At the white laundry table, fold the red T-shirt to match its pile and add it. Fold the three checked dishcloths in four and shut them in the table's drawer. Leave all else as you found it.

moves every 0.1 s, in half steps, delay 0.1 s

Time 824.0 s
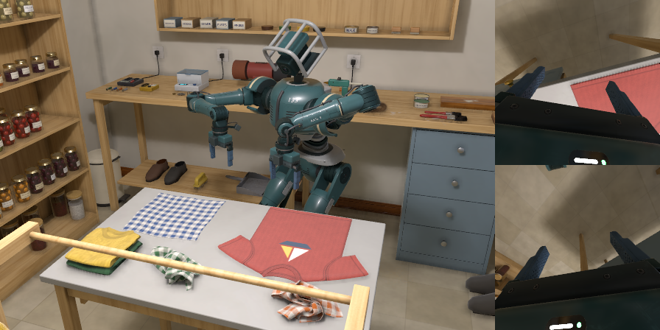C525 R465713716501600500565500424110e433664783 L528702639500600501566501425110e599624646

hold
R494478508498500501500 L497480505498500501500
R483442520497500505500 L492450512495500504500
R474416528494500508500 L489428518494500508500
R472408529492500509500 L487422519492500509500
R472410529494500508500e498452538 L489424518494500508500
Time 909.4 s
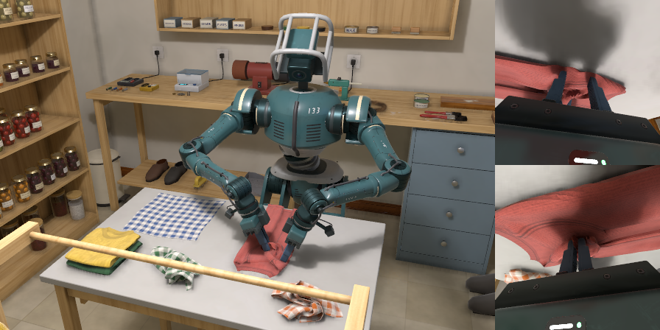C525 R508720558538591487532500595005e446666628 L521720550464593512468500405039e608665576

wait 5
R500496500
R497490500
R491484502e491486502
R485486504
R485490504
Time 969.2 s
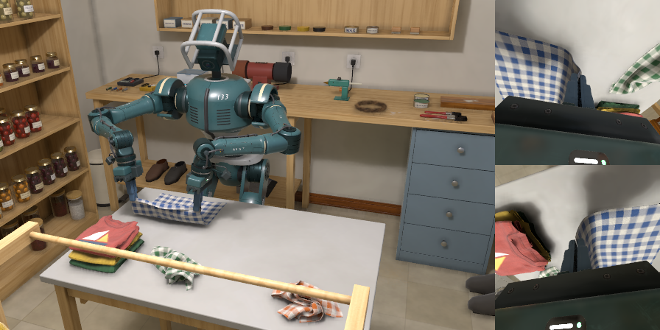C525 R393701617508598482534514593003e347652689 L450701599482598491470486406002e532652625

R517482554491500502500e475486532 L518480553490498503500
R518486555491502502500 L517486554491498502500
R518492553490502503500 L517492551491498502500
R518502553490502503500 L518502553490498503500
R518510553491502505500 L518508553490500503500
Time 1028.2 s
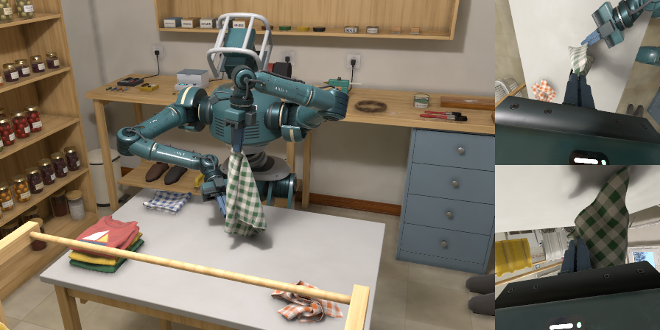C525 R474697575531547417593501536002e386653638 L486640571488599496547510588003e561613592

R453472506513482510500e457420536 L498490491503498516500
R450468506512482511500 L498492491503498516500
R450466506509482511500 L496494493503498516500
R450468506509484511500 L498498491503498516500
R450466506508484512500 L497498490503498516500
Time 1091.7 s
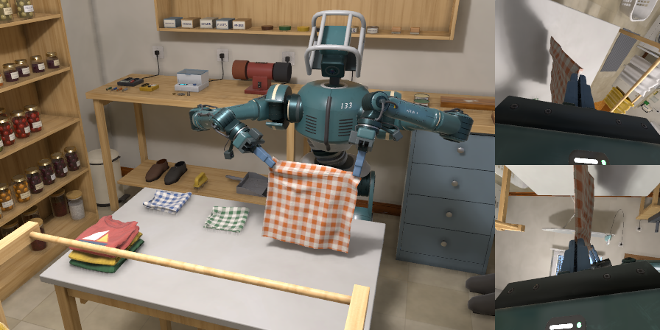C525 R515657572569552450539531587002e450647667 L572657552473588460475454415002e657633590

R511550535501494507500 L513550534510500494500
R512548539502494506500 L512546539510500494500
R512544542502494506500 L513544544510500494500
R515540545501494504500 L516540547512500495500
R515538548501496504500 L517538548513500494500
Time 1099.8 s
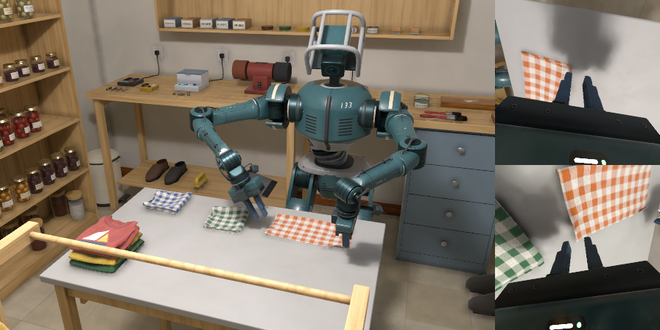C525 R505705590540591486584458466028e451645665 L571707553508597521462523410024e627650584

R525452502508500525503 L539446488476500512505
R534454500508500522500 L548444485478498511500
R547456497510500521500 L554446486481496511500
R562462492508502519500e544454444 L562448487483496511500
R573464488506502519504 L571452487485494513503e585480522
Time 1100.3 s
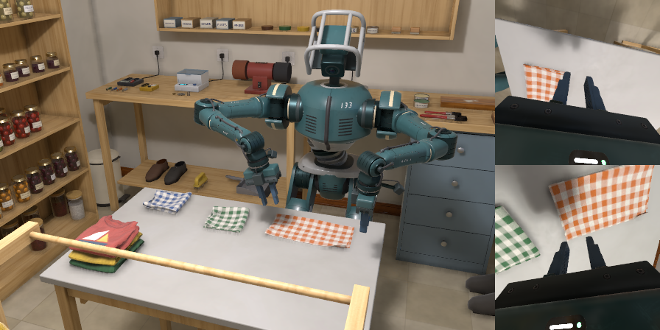C525 R517694589521598493590478463035e459634654 L585693549497600502463501407029e649643586

R581468487506502516500 L573456488486494512500e581480528
R581474487506500513500 L569462491491494511500
R569482489503500510500 L557470493494494508500
R552486490502502509500 L544478494497496505500
R529492494 L526488496
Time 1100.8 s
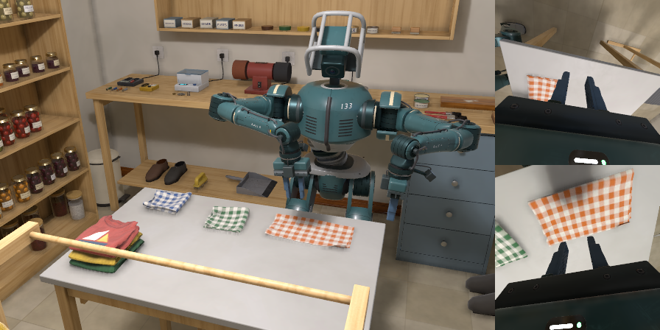C525 R535688586509599496592490461035e474627640 L601684547489599495468491406029e667640593

hold
L500500500500500500500
hold
hold
hold
hold
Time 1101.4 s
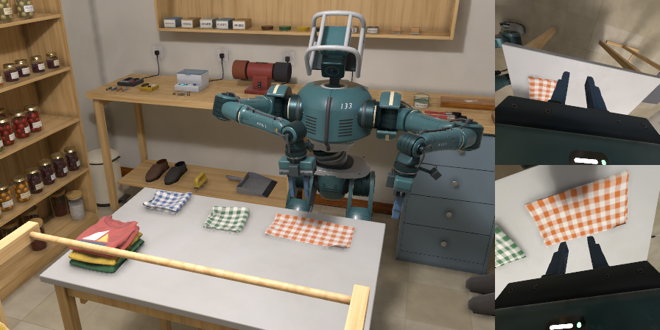C525 R535688586510599496592490461035e476626639 L601684547489599495468491406029e668640594

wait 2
R515504496 L511498504498498501500
R532506491501498502500 L522494507497496503500
R549510487501498504500 L534492513496494501500
R558514485502500506500 L541490518496494501500
R565522484502500506500e567500461 L546488524494494502500
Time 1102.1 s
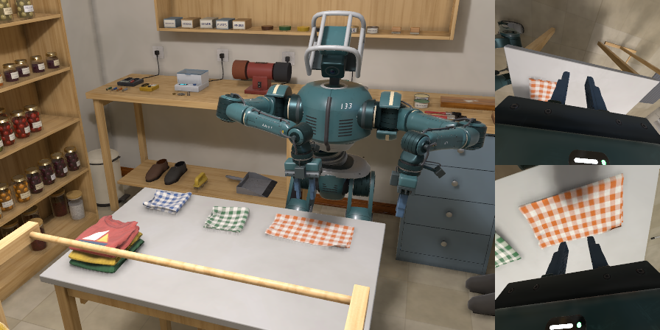C525 R543690584508600497592492462035e484627633 L606683549488599492471489405029e674641598

R569528483501500507500 L549488527493492504500
R569532483501498507500 L549488529493490504500
R565536484504498507500 L546490532494492505500
R561540485504498507500 L544490536494492505500
R558544488501498507500 L544492539495492504500
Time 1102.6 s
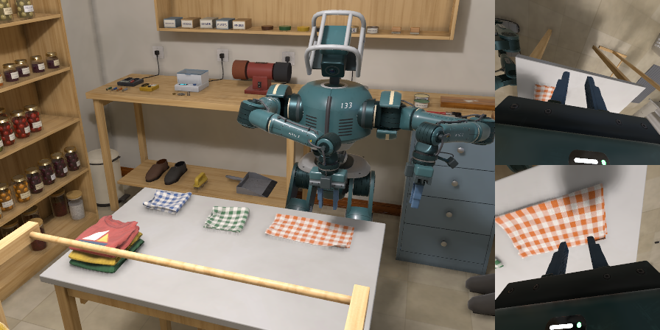C525 R560698579501600500593499463035e504631624 L619680556485598485479482404029e688641610

R552546490500498506500 L540492537494492502500
R545546491501498504500 L533494535494492502500
R533540493501498504500 L525494529495494504500
R525530495501498504500 L517496523497496503500
R513518497e523504499 L509498513
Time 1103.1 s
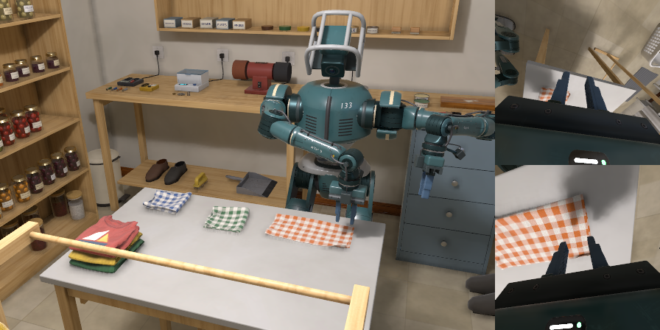C525 R572709577495600502593505465035e518639621 L628678565483596478486476404029e696643622

hold
hold
hold
hold
R500512500
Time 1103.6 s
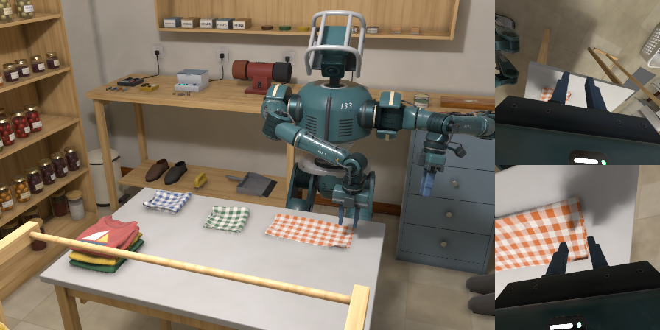C525 R573711576495600502594505465035e519638621 L629678566484596478487476404029e697643622

R502524499500498500500
R503530497500496500500
R503528497
R503528497500498500500
R502526496500496500500
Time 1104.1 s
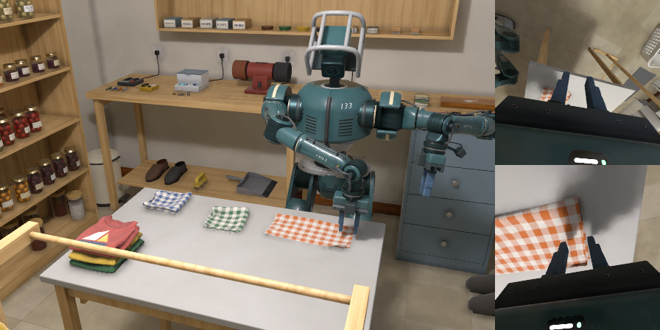C525 R574718576495600502594505467035e521643621 L629678566484596478487476404029e697643622

R502522499
R500516500
R500514500
R500514500
hold
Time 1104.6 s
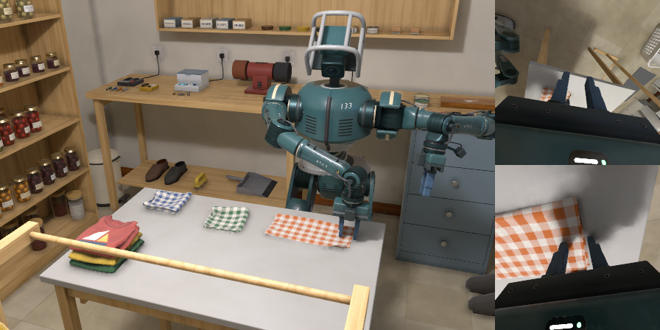C525 R574722576495600502595505468035e521646621 L629678566484596478487476404029e697643622

R500502500500500500494
R497504500
R494504502500500500490
R493504504500500500490
R494504502500500500494
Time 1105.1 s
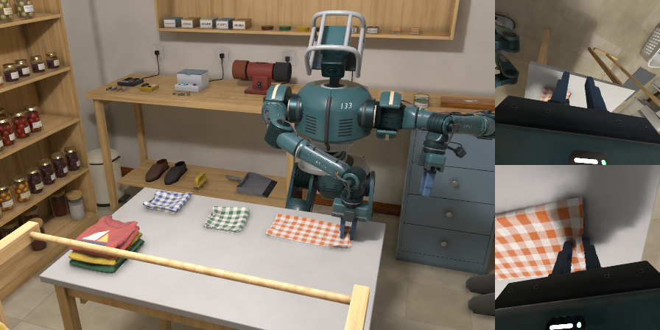C525 R573722576495600502595505468019e520646621 L629678566484596478487476404029e697643622

R494504502
R494504502500500500494
R491504502
R491504502499500498495
R490504503500500500495
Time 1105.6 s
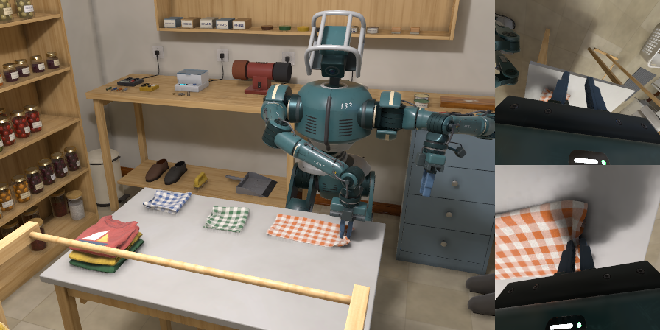C525 R571722577495600501595505468006e518645621 L629678566484596478487476404029e697643622

R490504503
hold
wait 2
R497502500
R496492501500500497500
R493478501499500496500
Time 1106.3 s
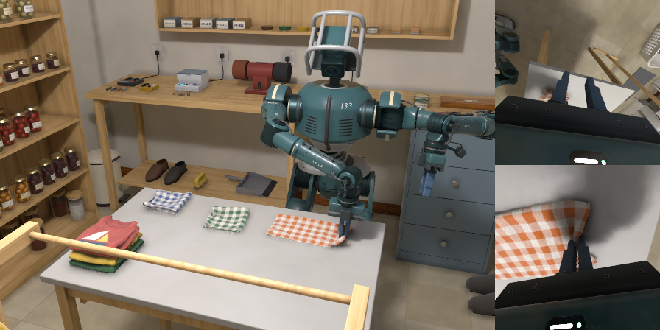C525 R570722577495600502595505468006e516645621 L629678566484596478487476404029e697643622

R493470501499502496500e481474503
R494468502499500496500 L500500500
R494468502499500496500
R496472501499500496500
R498482501
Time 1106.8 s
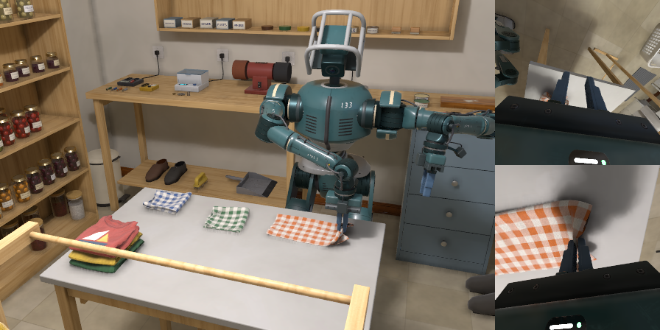C525 R569714577499600500595501468006e511639622 L629678566484596478487476404029e697643622

hold
R500500500
hold
hold
R494490502499500496500
R488478505498500491500
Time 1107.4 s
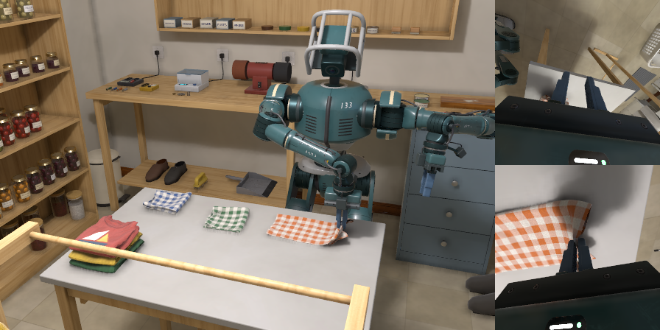C525 R568713577500600500595500468006e510639622 L629678566484596478487476404029e697643622

R480468507495500488500
R477462509496500485500
R469460510494500481500
R464464513493500480500
R458468515493500480500
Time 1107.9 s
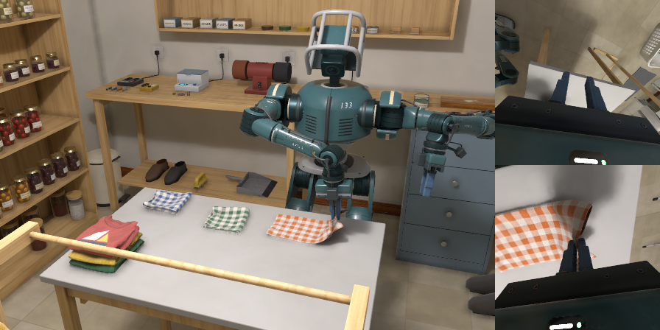C525 R561703580515599494593484468006e493635627 L629678566484596478487476404029e697643622

R455470518493500480500e425490538
R452474517493500480500
R447478518493500480500
R447484518495500478500
R447492518495498478500
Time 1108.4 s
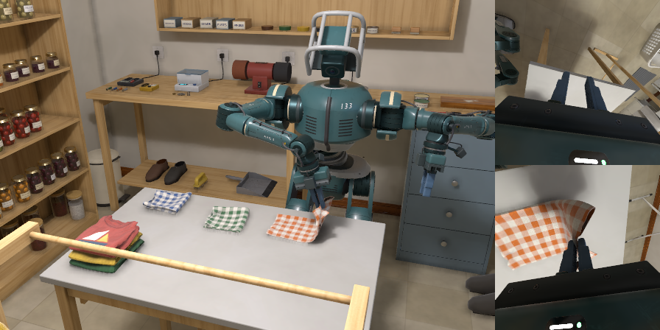C525 R548696585534593488588464470006e472636639 L629678566484596478487476404029e697643622

R447500518493498480500
R447506518493500480500
R446514520493500480500
R447520518494500481500
R452524517493500482500e460530561
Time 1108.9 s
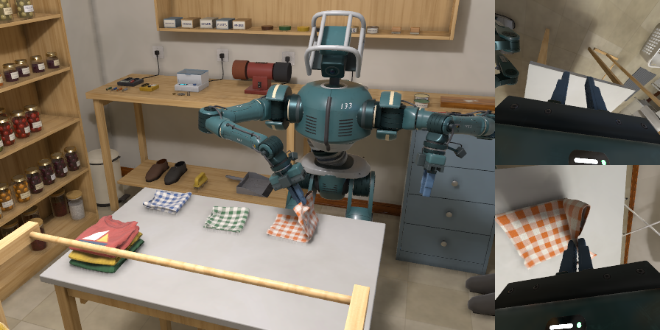C525 R534699590551584483580446473006e457645656 L629678566484596478487476404029e697643622

R455526515494500484500e469526553
R458532515494500484500e473528552
R462538514496500485500
R468540512497500487500
R475540508497500490500
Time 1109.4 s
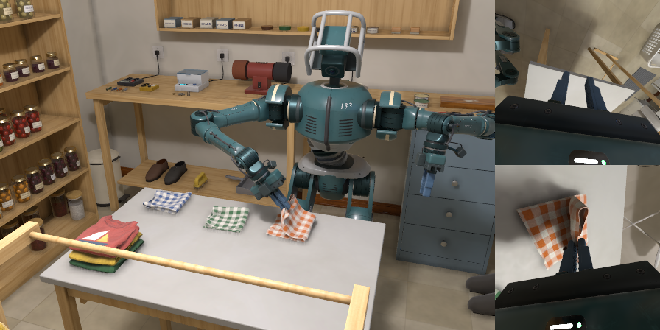C525 R524706594562576479572435476005e450653668 L629678566484596478487476404029e697643622

R481536506496500493500
R488528505498500494500
R493516504
R497504500500500500490
R500500500
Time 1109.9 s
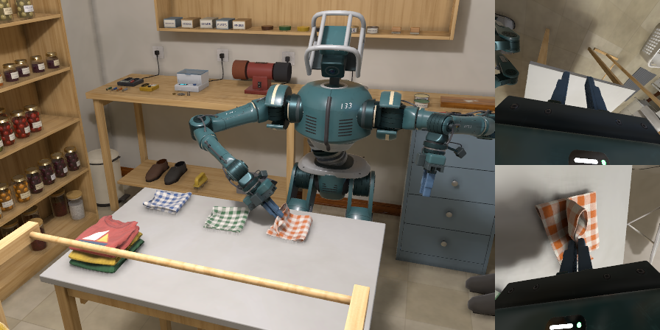C525 R521713596566572478568431477004e449657672 L629678566484596478487476404029e697643622

hold
hold
hold
hold
R496508501499500493500
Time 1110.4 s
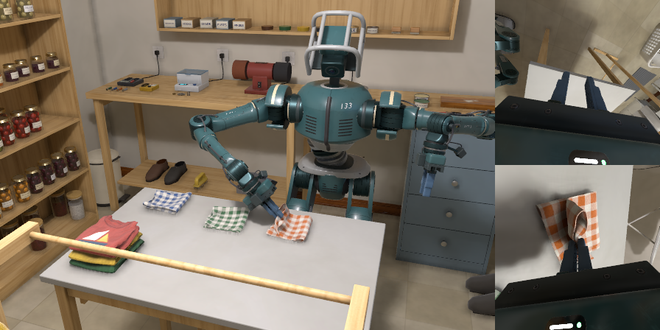C525 R521713596566572478568431477004e449657672 L629678566484596478487476404029e697643622

R490516503497500487500
R483522504495500488500
R481520506496500493510
R488512502
R497504500499500498500
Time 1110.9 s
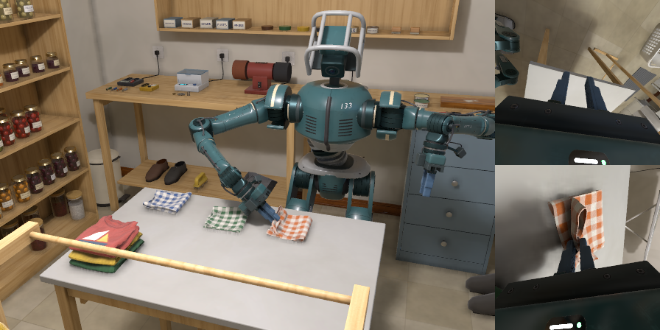C525 R517718597571566476563425479014e449661675 L629678566484596478487476404029e697643622

R500500500
hold
hold
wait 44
R500500500500500500506
R498498501
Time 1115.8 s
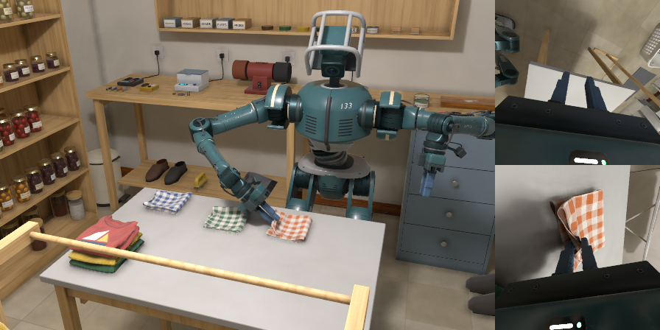C525 R517718597571566476562425479017e449661676 L629678566484596478487476404029e697643622

R496498501
R488498505501500502500
R480500507503500503500
R471498509504500507500
R467494510503500513500
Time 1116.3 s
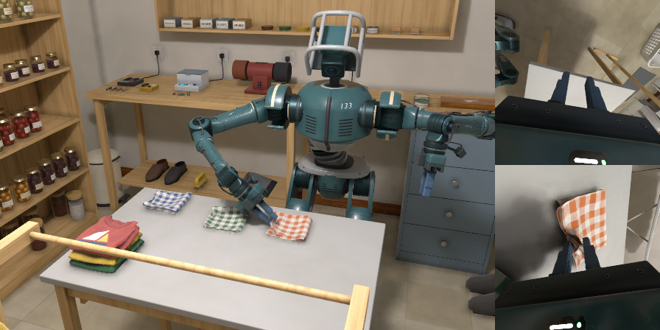C525 R513717598570568477564427478020e448660678 L629678566484596478487476404029e697643622

R468490512504500517503
R472486511507502520500
R480482507507500518500
R488482505504500515500e499474493
R493480504506500516500
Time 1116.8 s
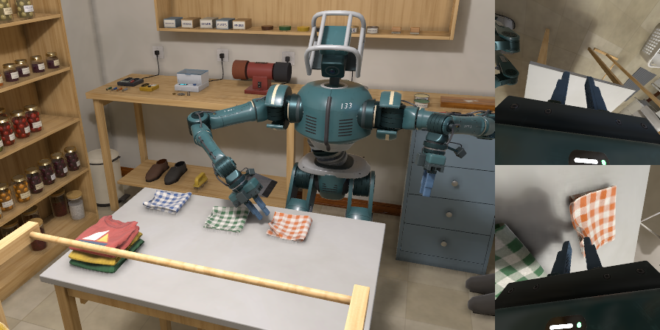C525 R507714600558579480575439475023e447654679 L629678566484596478487476404029e697643622

R494472505507500518504
R497466505508500522500
R497460505508500525500
R500454506509500526500
R501452507509500526505
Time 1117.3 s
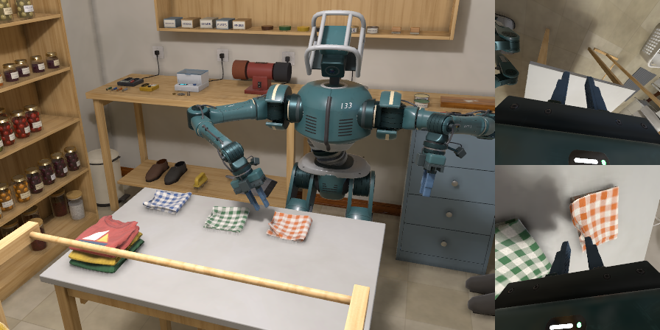C525 R506704602540590486586457471027e448646674 L629678566484596478487476404029e697643622

R505450509509500526500
R506446510508500525500
R510446512508500522500
R513450512507500520504e516458473
R511458509507500518500
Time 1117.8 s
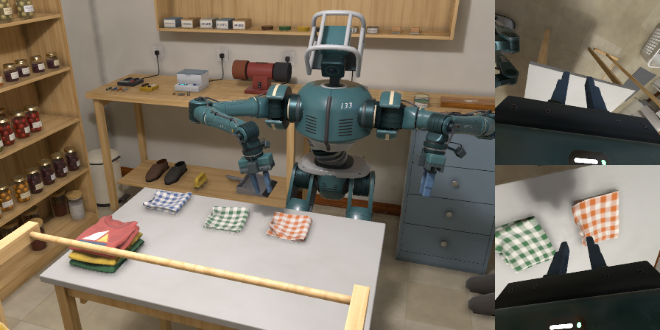C525 R508689605517598493593481468036e451636667 L629678566484596478487476404029e697643622

R508468506506500513500
R504482505
hold
hold
hold
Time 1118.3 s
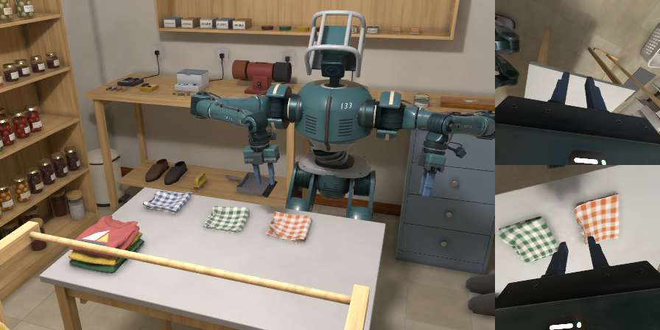C525 R508686605513599495594486468036e453633665 L629678566484596478487476404029e697643622

hold
B493498500
B481496500
B466493500
B454491501
R501498502 B445490501
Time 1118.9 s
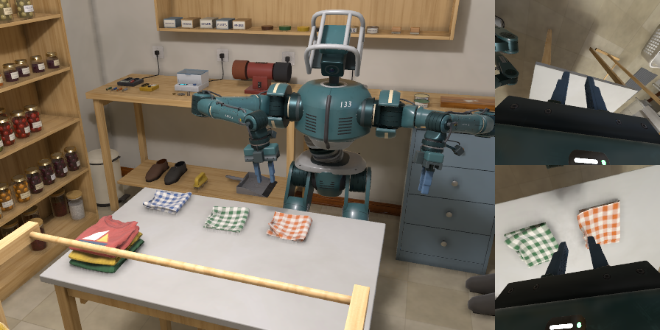C525 R510686615514599496594486468036e454633677 L630678576484596478487476404029e698643635

B441489500
B440488500
B442489500
B448490501
B458492501
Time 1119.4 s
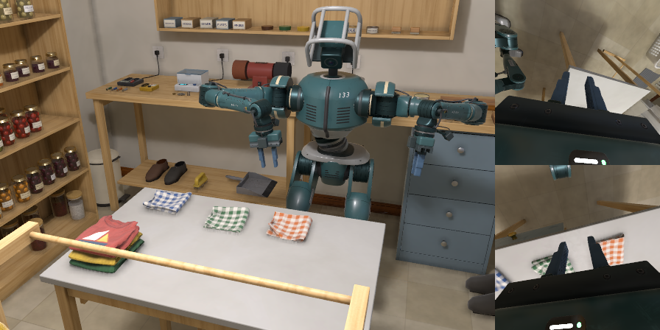C525 R514686647514599495594486468036e459633708 L634678608484596478487476404029e703643666

B470494500
B484497500
hold
hold
hold
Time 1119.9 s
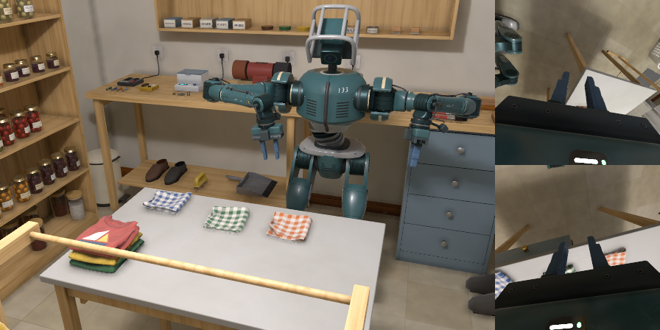C525 R516686657514599495594486468036e460633717 L636678619484596478487476404029e704643675

hold
hold
hold
R487506506495500504500
R469514513492500506503
